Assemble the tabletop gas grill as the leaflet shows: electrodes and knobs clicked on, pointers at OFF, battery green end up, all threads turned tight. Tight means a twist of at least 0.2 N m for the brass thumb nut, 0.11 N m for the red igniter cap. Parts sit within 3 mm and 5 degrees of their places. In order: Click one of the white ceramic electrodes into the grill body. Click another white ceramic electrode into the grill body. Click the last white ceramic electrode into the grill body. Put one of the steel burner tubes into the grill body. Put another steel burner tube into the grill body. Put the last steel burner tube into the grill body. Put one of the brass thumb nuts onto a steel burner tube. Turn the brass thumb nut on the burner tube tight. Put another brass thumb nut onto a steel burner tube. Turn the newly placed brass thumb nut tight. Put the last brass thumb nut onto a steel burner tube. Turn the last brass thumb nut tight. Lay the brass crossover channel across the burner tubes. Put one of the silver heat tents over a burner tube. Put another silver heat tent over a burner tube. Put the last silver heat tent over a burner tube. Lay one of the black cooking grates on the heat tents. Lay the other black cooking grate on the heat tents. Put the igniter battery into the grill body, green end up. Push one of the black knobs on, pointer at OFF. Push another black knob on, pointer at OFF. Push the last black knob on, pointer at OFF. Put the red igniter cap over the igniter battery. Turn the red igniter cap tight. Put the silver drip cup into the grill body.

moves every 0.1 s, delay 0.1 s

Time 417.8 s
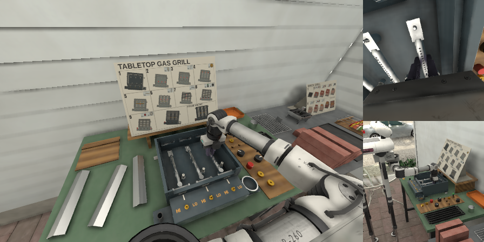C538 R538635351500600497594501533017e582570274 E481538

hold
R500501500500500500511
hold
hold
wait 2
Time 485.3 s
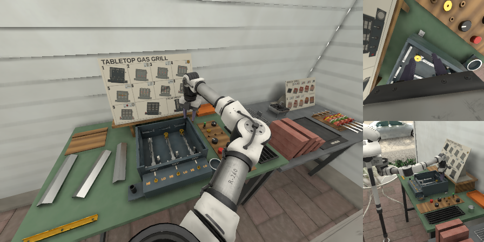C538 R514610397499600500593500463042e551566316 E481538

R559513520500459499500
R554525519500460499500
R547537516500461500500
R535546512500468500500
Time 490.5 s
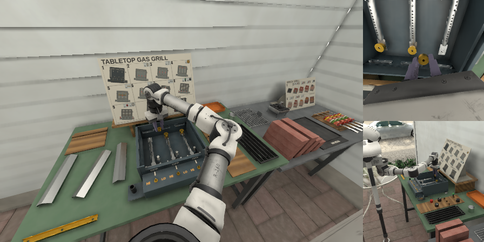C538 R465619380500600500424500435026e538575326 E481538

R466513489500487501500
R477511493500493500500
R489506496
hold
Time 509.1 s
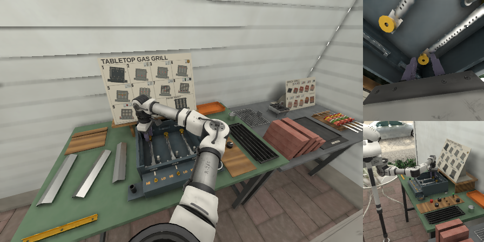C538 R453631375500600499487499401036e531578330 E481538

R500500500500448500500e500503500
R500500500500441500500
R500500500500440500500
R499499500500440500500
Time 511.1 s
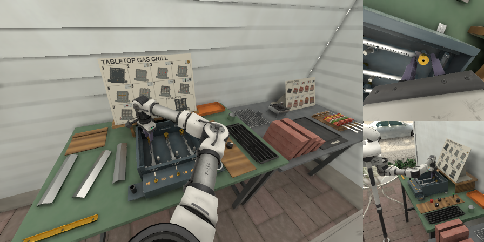C538 R452631375500600500418500557036e531581330 E481538

R500500500500469500464
R500500500500484500500
hold
R500500500
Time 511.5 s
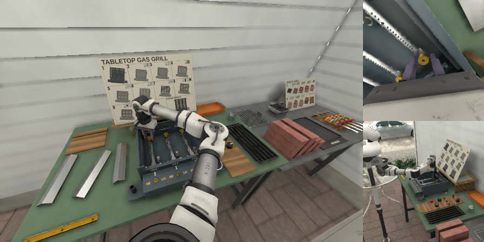C538 R452631375500600500402500522036e530580330 E481538

hold
hold
R500500500500502500500
R500500500500510500500
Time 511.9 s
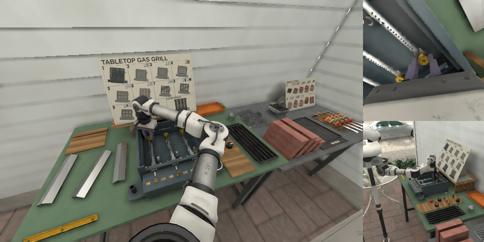C538 R452631375500600500402500522026e530580330 E481538

R500500500500521501500
R500500500500538501500e500504501
R500500500500552500500
R500500500500560500500
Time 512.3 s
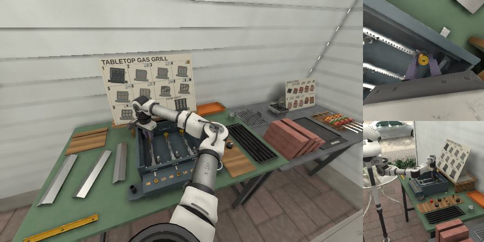C538 R453632375500600499419501559026e530581330 E481538

R500500500500561500500
R500500500501561500500
R500500500501561500500
R500500500501561500500
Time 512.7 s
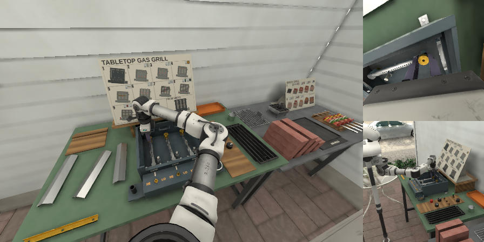C538 R452632375500600499494501600026e530581330 E481538

R500500500501561500500
R500500500501562500500
R500500500501562500500
R500500499501561500500e502502499
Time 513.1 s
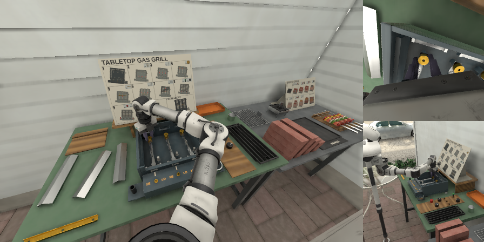C538 R452632375500600499573501568026e530581330 E481538

R500500499501561499500
R500500499500561499500
R500500499500561500500
R500500499500561500500
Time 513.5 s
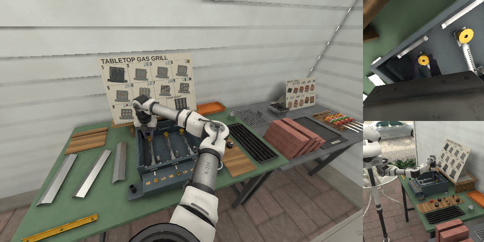C538 R452631375500600500599500486026e531579330 E481538

R500500499500559500500
R499500499500547500500
R500500500500532500500e500503500
R500500500499517500500
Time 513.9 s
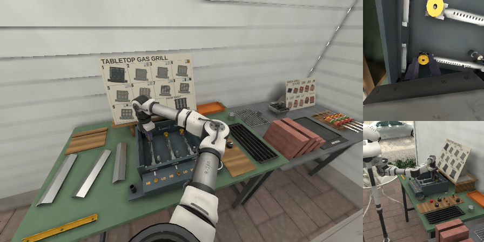C538 R452631375500600500564500423025e531578330 E481538

hold
R500500500
R500500500500501500500
R500500500500503500500
R500500500500511500500
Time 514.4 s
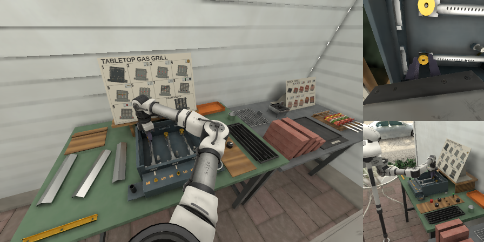C538 R452631375500600499557499418024e530579330 E481538

R500500500500521500500
R500500500500527500500
R501500500500526500500
R501500500500517500500
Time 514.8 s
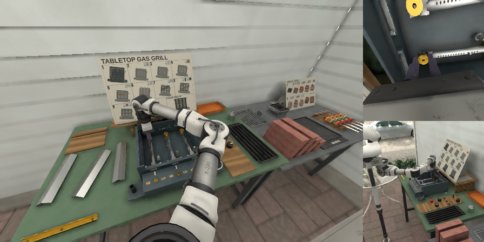C538 R452631375500600499536499407024e530579330 E481538

R501500500500508500500
hold
hold
R500500500500503500512
hold
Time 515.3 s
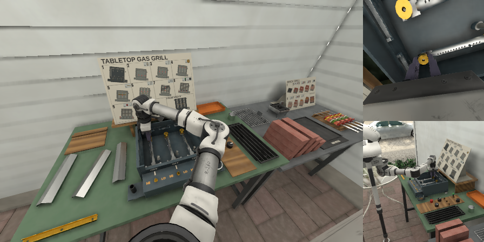C538 R452631375500600499523500403024e531578330 E481538

hold
hold
hold
hold
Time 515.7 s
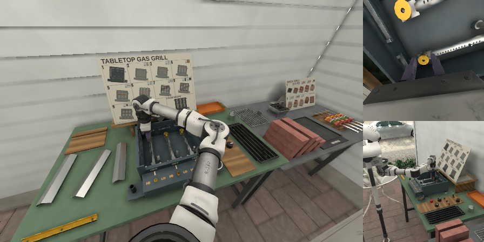C538 R452631375500600499521499402036e531578330 E481538

R500490499
R499478498500499500500
R495466493500495500497
R490460485500489499500
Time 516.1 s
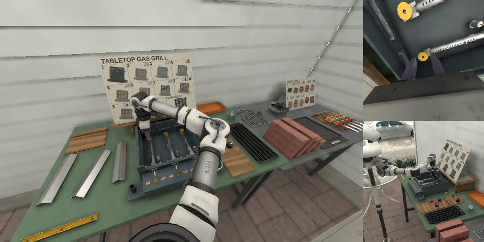C538 R452625375499600499522500402036e530576330 E481538

R482464473500479500500
R475474462500469500500e492482501
R470487456500461500500e491483501
R469497454500455500500
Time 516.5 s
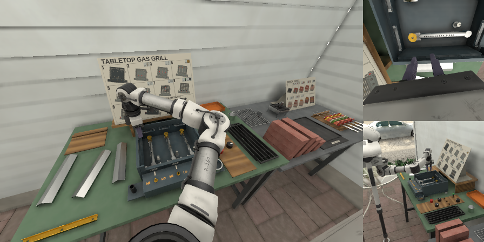C538 R444612362500600500554500416033e528569330 E481538

R469506454499453500500
R470510455499452500500
R470512455500452500500
R471513455500452500500
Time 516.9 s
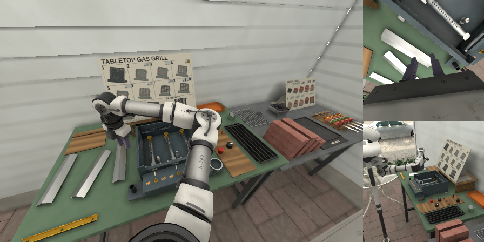C538 R432614343500600500595500470033e522568332 E481538

R471514456500453500500
R470514456499453500500e469514508
R470513456499452500500e466513507
R470513456500452500500e465512506
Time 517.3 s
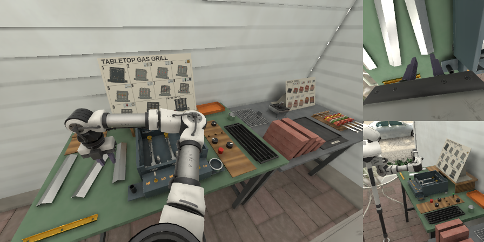C538 R419620324500600500593500538033e510572335 E481538

R471514456500453500500e463511504
R471514455500453500500
R471514456500452500500
R470513456500452500500
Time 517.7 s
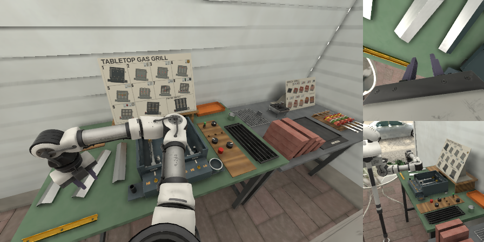C538 R408626305500600500547500588033e494576336 E481538

R469514454500454500500
R468515452500457500500
R469515453500465501500
R472514456499476501500e455511486
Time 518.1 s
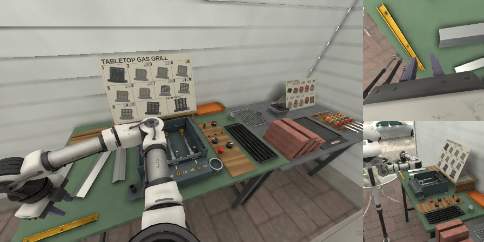C538 R395632285501600500484500599033e474579334 E481538

R477510466499487500500
R484507476500495500500
R492504488
R498501496500500501500
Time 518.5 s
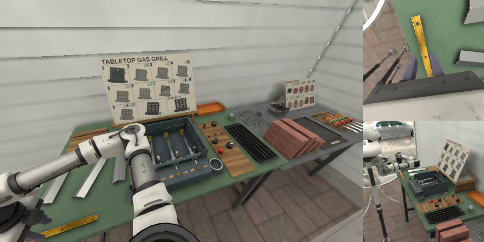C538 R387636272500600500467500594033e458582328 E481538

R500500500
hold
hold
R500506501
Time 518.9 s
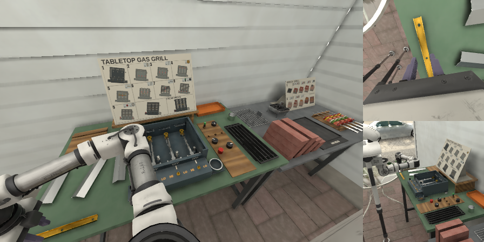C538 R386636272500600500467500594033e457582328 E481538

R499514502
R499520503
R499523504
R499522503
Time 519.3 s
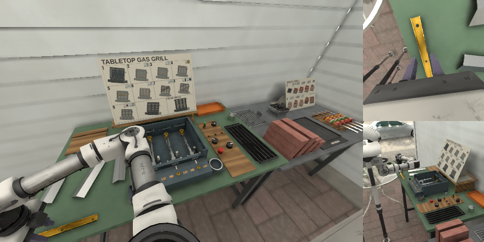C538 R386643273500600500467500594033e458584328 E481538

R499518501500499500500
R500509500
hold
R500500500
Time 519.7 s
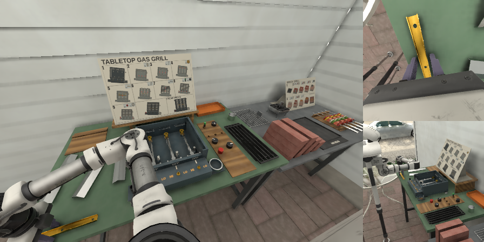C538 R386649273500600500466500594033e458588328 E481538

R500500500500500500467
hold
hold
hold
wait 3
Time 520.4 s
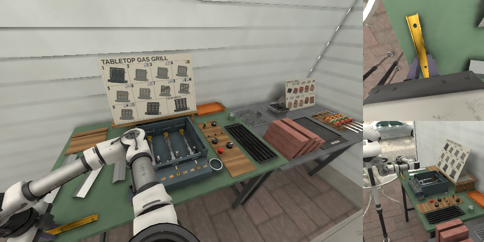C538 R386649273500600500466500594020e458588328 E481538

hold
R500491500
R501480500
R503466503
R506456506
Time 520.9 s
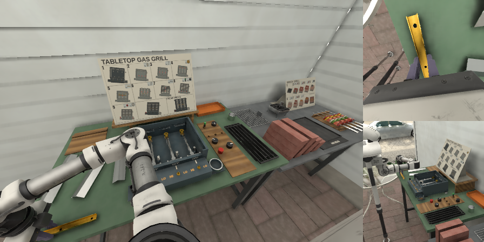C538 R386645273500600500466500594020e458586328 E481538

R513450511e515478506
R521450518e523480508
R529455525
R535463531e545475511
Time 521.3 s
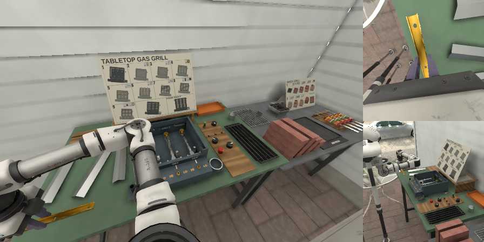C538 R391625278499600500466500594020e464577330 E481538

R540473535500501499500e555474510
R543480537e557483507
R545487538e560494505
R545491539e562487499
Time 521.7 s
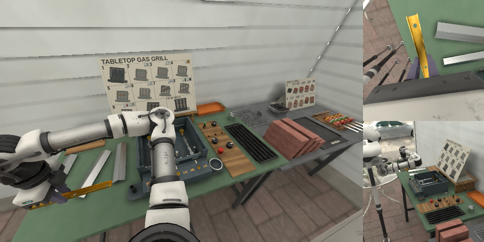C538 R407613292500600500467500594020e486568335 E481538

R545493539e563488495
R546494539e560497492
R546495540e558499488
R546496540e556492483
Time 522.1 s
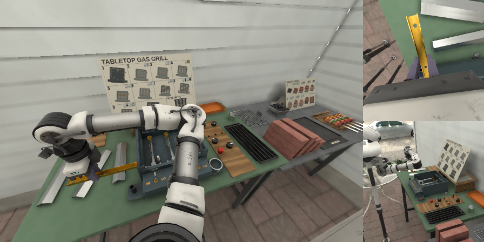C538 R426609309499600500467500594020e512565334 E481538

R545495539e552494481
R546495539
R546496539e543494477
R545496540e540490475
